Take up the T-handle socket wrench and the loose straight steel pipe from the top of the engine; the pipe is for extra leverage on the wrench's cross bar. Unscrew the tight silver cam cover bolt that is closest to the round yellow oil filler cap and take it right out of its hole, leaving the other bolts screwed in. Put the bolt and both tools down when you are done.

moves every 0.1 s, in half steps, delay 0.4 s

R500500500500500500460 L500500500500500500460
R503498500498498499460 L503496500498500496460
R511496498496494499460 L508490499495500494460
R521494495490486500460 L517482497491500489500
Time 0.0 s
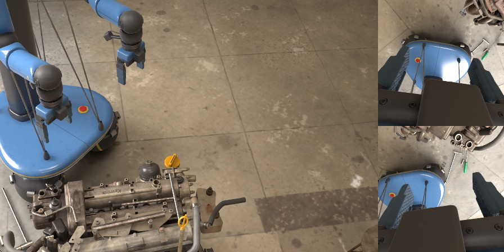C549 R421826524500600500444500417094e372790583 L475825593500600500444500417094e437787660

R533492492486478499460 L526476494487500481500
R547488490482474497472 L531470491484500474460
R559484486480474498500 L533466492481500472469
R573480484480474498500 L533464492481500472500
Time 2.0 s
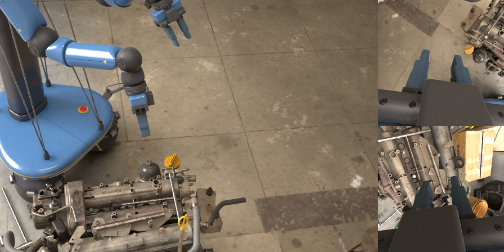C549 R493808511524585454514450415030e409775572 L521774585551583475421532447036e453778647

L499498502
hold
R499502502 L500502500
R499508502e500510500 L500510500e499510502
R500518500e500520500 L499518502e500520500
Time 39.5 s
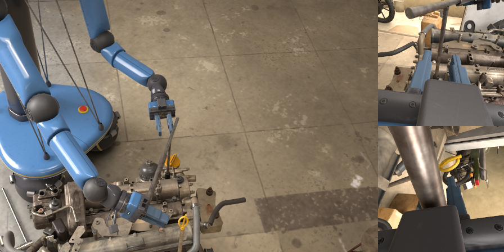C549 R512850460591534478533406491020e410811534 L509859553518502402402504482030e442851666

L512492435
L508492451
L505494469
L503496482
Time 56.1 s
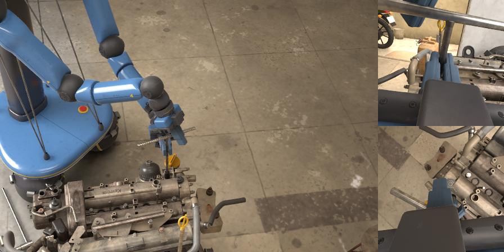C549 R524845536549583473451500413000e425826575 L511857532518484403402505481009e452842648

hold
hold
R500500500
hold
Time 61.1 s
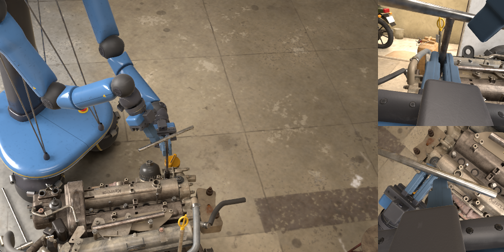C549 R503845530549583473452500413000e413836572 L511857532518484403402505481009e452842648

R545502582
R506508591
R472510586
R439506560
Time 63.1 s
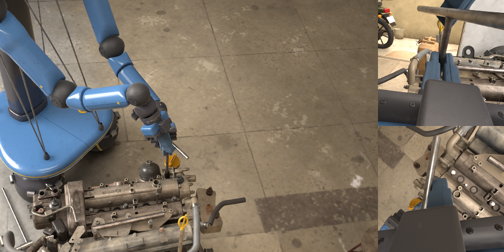C549 R515844524549583473451500413000e421829569 L511857532518483403402504481009e452842648

hold
R494498491500502500528 L500500500500500500490
R485494479500504500500
R475490462500506500500 L502500501500500503500
R467492454502510501500 L504498501
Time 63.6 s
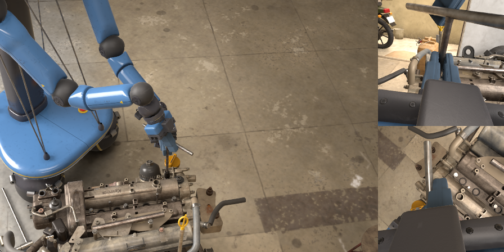C549 R516843525549583473451500413000e421828569 L511857532518483403402505481009e452842648

R459504461502514501500 L506496502499500504500
R452520475502518501500 L508494503498500506500
R447534489502522501500 L506484502
R442542498502522501500 L503472502499500502500
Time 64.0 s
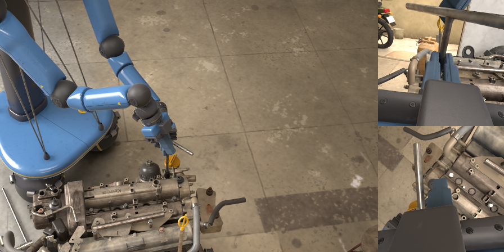C549 R512842518548583471448500415010e420828566 L511857532518483403402504481009e453842648

R442546502500522503500 L503462510499502502500
R444546502500522503500 L503454520500504500500
R459538505502518501500 L511458543498508499500
R477530511502516501500 L520470568497514500500
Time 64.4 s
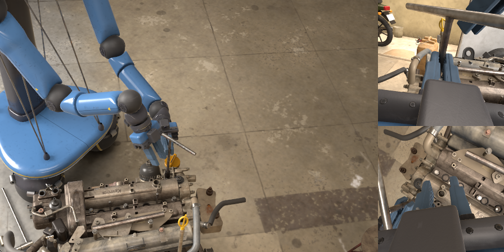C549 R501848514542584466436501423028e412835568 L513855533519484403402500481009e453842649

R503530527502516501500 L524480586497518500500
R525534540502516501500 L525488592498520499500
R537538551500518503500 L525492592498520499500
R541542557500520503500 L526492588500518500500
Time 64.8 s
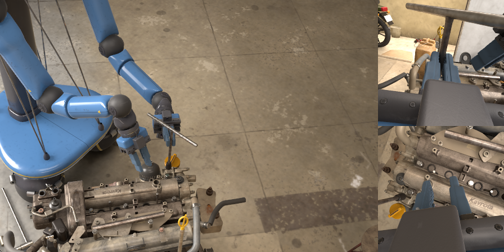C549 R491857514536585461425501433028e406840572 L515847540514484402401500486009e452845656

R541544559502520501500 L518494567500512500500
R541544559502520501500 L511494543498508499500
R539544558502520501500 L505494521
R537540554503520500500
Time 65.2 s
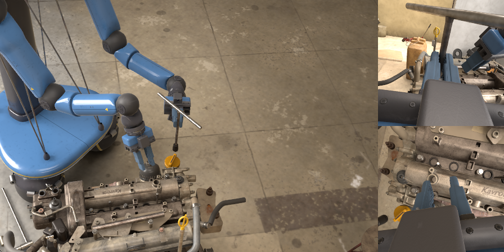C549 R497865524529586457417500444028e410839578 L520845560500484401400500500009e455846664

R530530541503516500500
R520518527500508500500
R508506513500504500500
hold
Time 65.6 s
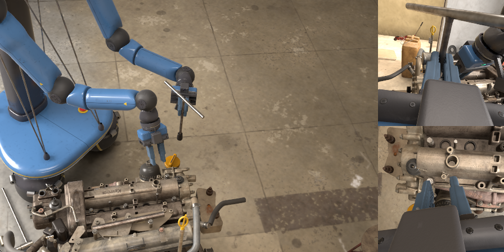C549 R506876537521587454409500458028e418835583 L523844568495484401400500505009e456846665

hold
hold
R501508496
R504518491
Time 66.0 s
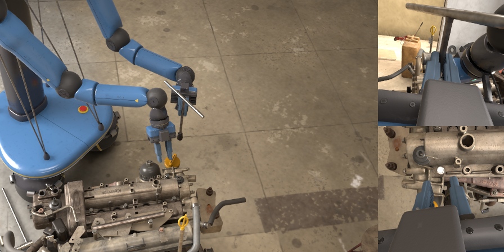C549 R509879542517587453406500465028e421833584 L523844568495484401400500505009e456846665

R507530483
R509540477
R508542476
R505538479
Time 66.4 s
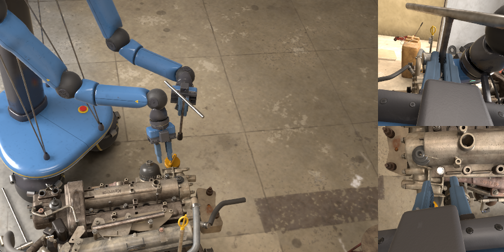C549 R510881541517587454407500464028e421832584 L523844568495484401400500505009e456846665

R506528485
R505522489
R503514492
R501508496
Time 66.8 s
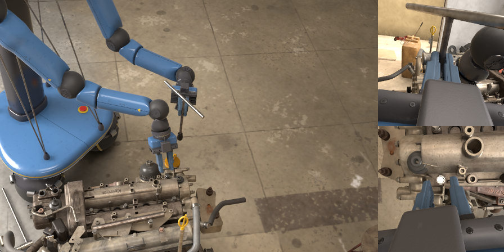C549 R512890536517587454407500465028e424829581 L523844568495484401400500505009e456846665

R500502497
hold
R500500500500500500472
R500500500
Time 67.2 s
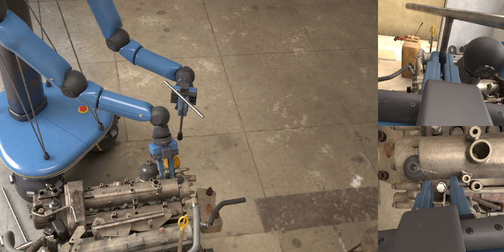C549 R512894534517587454407500464028e426827580 L523844568495484401400500505009e456846665

hold
hold
hold
hold
hold
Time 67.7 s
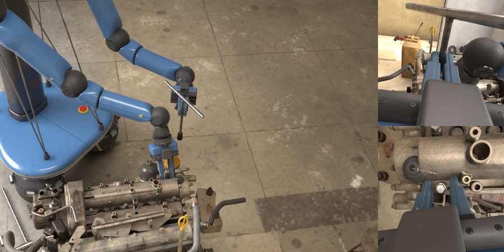C549 R513894534518587454407500464017e426827580 L523844568495484401400500505009e456846665

hold
R497498500
hold
R498496499
R498494499
hold
R497494500
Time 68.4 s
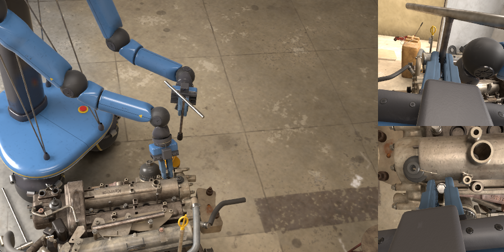C549 R513894534518587454407500464015e426827580 L523844568495484401400500505009e456846665

R499488502
R499484502
R498478499
R498472499
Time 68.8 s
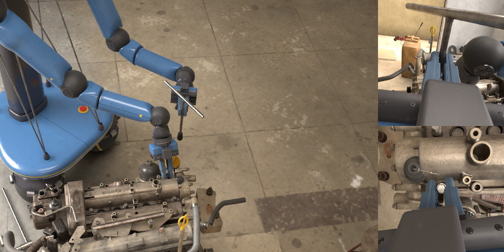C549 R513894534518587454407500464015e426827580 L523844568495484401400500505009e456846665

R497466500
R496460499
R483454493
R467454484498502499500
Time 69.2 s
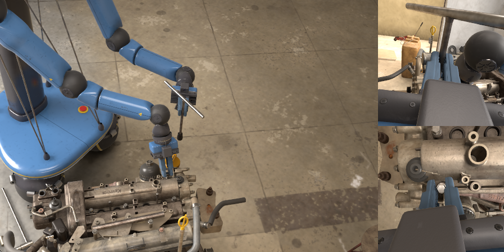C549 R512890533517587454407500464015e425828580 L523844568495484401400500505009e456846665

R447466467496506499500
R436476449494510498500
R434488435491516499500
R439498431491520499500
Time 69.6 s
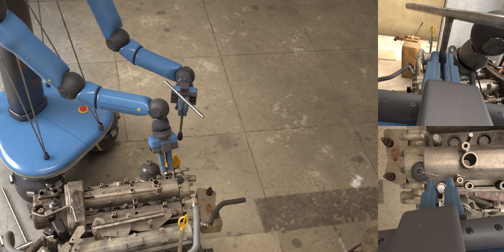C549 R510881532518587454407500464015e421832580 L523844568495484401400500505009e457846665

R455510446491518499500
R471518464494512498500
R485522484
R496520499
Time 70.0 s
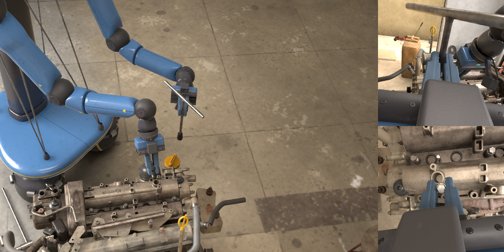C549 R496877520514584448404500473015e412838577 L523844568495484401400500505009e456846665

R497516510
R498510516
R498510516
R497514518500500500500
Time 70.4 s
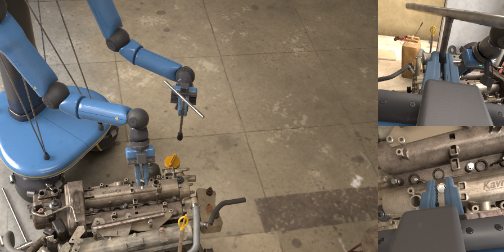C549 R491881514511582444402500481015e410839576 L523844568495484401400500505009e456846665

R495522516
R496526512 L501500498
R496526505
R498520499
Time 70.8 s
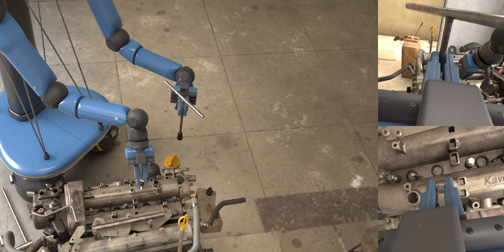C549 R490882517511582443402500481015e409840578 L522844568495484401400500505009e456846665

R500506500
L499496502
R499502502
hold
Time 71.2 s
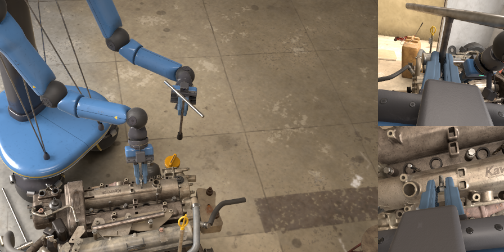C549 R490886519511582444402500481015e408841579 L523844568495484401400500505009e457846665

R500500500500500500500
hold
hold
hold
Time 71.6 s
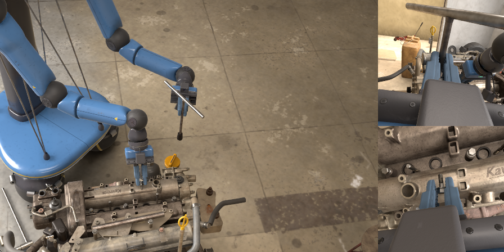C549 R490886519511582443402500481015e408841579 L523844568495484401400500505009e456846665

hold
hold
hold
hold
R500500500500500500513
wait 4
R498492503
R497486510
R496478519
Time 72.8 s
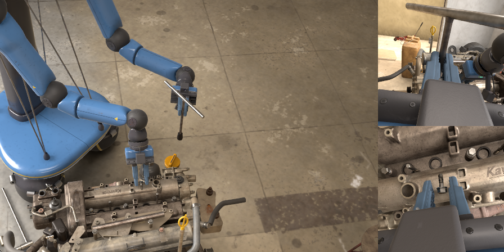C549 R490887519511582443402500481028e408841579 L523844568495484401400500505009e457846665

R496464526500498500503
R496460529498490496500
R499466529494482491500
R501472526492476487500
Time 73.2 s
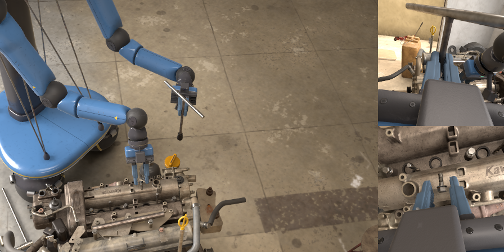C549 R489885520511582444402500481028e407842580 L523844568495484401400500505009e457846665

R502476524492472484500
R505478524492470484500
R505476524492468484500
R506476526490468483500
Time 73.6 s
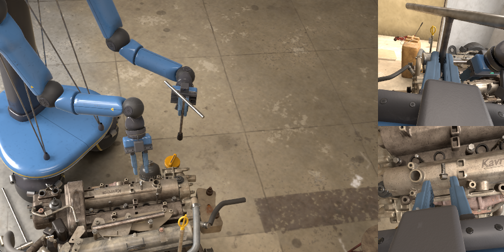C549 R489877527521579443404504471031e400846584 L523844568495484401400500505009e457846665

R504478525490468483500
R503478527490468483500
R503476527490468483500
R504476528492468484500
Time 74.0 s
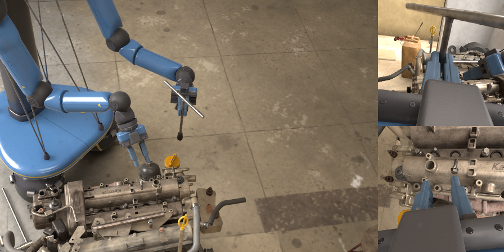C549 R490872532544572446415513449031e389850587 L523844568495484401400500505009e457846665

R504476528492470484500
R502476528491470481500
R502476528491468481500
R506478529490468483500
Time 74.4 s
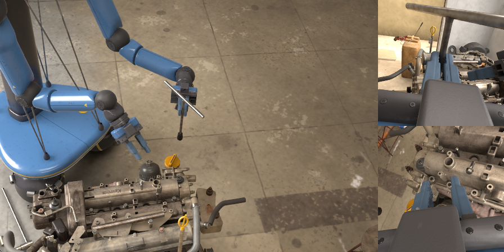C549 R491867538565561454432518429031e379853589 L523844568495484401400500505009e457846665

R511482530490472480500
R518486533489474477500
R524492532489476475500
R528494533490476473500
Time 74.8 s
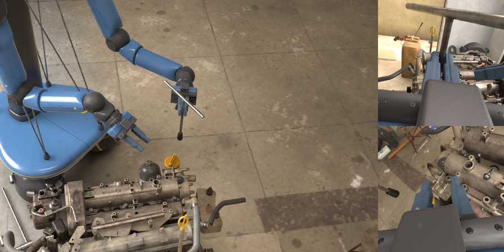C549 R492861544581549468454520413031e372854591 L523844568495484401400500505009e457846665

R528494533490476473500
R528492533489478475500
R527492532489478475500
R527494532489478475500
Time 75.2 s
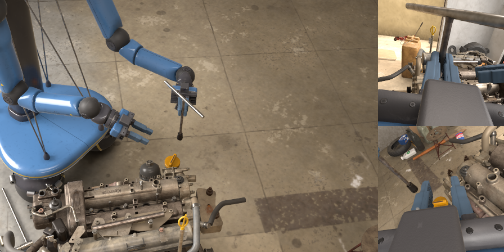C549 R497859552593531482476519405031e369854592 L523844568495484401400500505009e457846665

R525494530489478475500
R524494532489478475500
R524492532489478475500
R521492530490480476500
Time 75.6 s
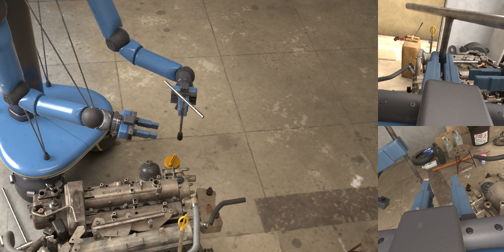C549 R503858558599511497496514401031e372854591 L523844568495484401400500505009e456846665

R512492521493486483500
R506494512495492489500
R503496507
hold
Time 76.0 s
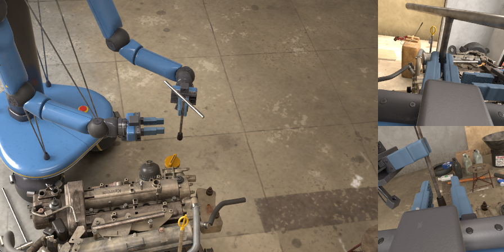C549 R508857565599493513513505401031e378853589 L523844568495484401400500505009e456846665

hold
hold
R509498501
R522498504
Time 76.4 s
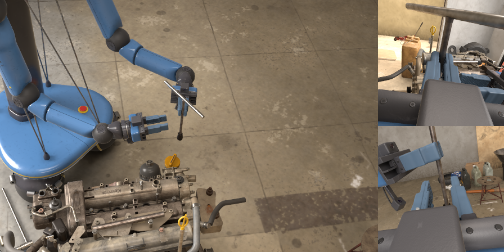C549 R510856568597486518519501402031e380853588 L523844568495484401400500505009e456846665

R537496507500498500500
R547494510
R547492510
R539494508
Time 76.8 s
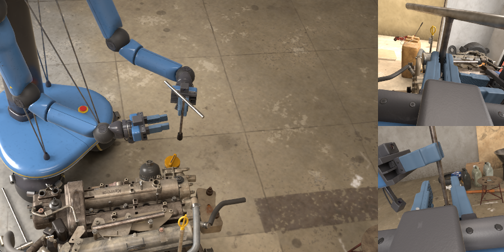C549 R512856568597486519519501402031e382852587 L523844568495484401400500505009e456846665

R525496506
R515496503
R507498500
hold
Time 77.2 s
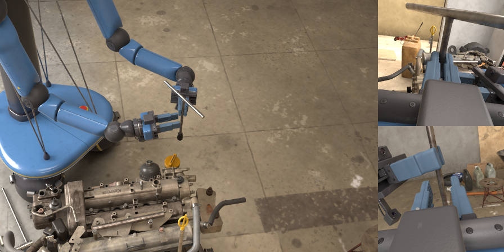C549 R522855570597486519520501402031e391850585 L523844568495484401400500505009e457846665

hold
R499498502500500500469
hold
hold
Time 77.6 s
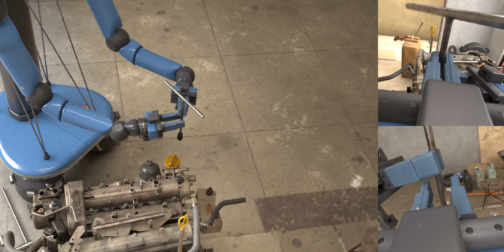C549 R524855570597486519520501402031e393849585 L523844568495484401400500505009e456846665

hold
hold
hold
hold
hold
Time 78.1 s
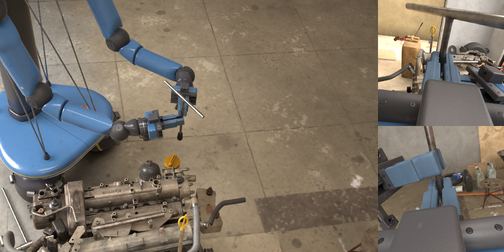C549 R524855570597486519520501402009e393849585 L523844568495484401400500505009e457846665

L500498500500502500527
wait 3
L497500500
R500496500501500498500
L500502507
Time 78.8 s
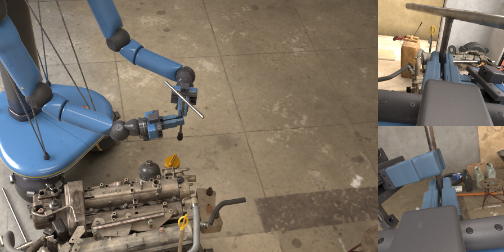C549 R525855570597487519519501402009e393849585 L523844568494484402400500506011e457846665

L502504518
R498498496499500502500 L500506537
R495498486497502508500 L501508560
R490500476492504514500 L502508576
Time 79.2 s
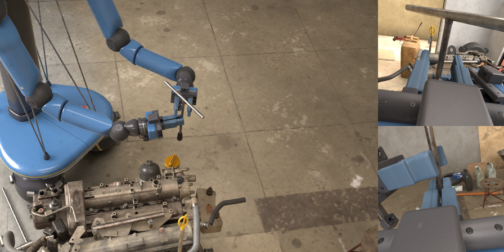C549 R524855570597486519520502402009e393849585 L523844568494484402400500506036e457846665

R485504462488506521500 L503508584
R480506449486508527500 L502510586
R478504442486508529500 L502508583
R478504442486510529500 L501504567
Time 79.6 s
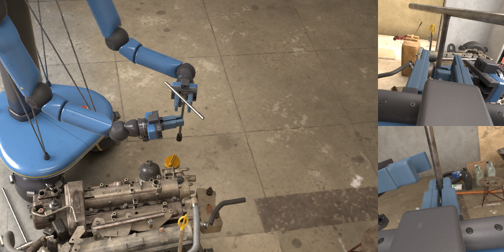C549 R524855568598491519519500402009e391849584 L523846578494484401400500506036e454848671

R479506443484510528500 L502502546
R478506442484510528500 L501502526
R476506441485510531500
R476504441485510531500
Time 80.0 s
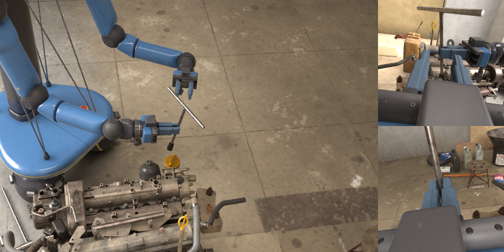C549 R519857557598514513514493401009e389850583 L524848597494484401400500506036e450850677

R476504441483510530500
R475506442484508528500
R474506444484508528500
R475512445483510530500
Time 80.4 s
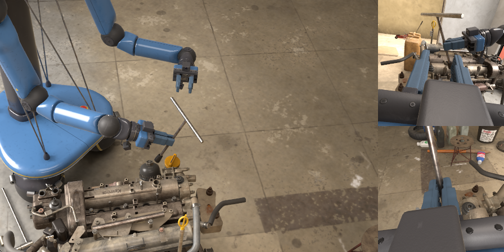C549 R514859544592538502509484402009e391849579 L524849602494484402400500506036e450850678

R478518449483508530500
R476524451486508529500
R476530451486510529500
R478532452484510528500
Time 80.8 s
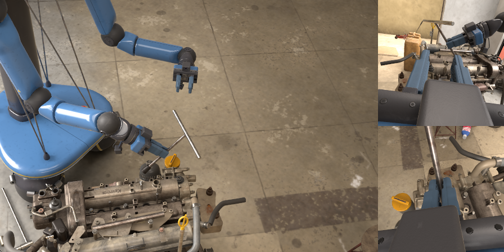C549 R509861531580559490507474404009e396846575 L524848602494484402400500506036e450850678

R477530454484508528500
R474528454483508530500
R475528452483508530500
R477528454484508528500
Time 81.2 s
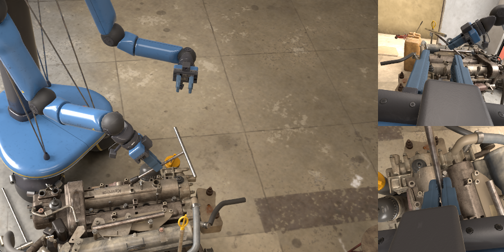C549 R504867519563574477508465407009e401843572 L524848602494484402400500506036e450850678

R476528455484508528500
R478530462487508525500
R486532472490506517500
R492534484496502509500
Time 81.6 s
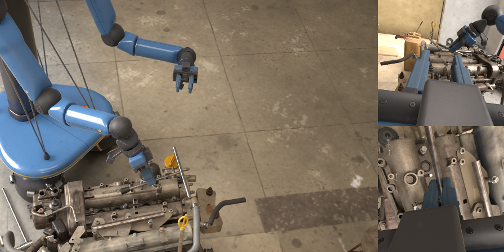C549 R498875508542583464512456411009e406839569 L524848602494484402400500506036e450850678

R496534495498500503500
R498530499
R499524502
R499514502
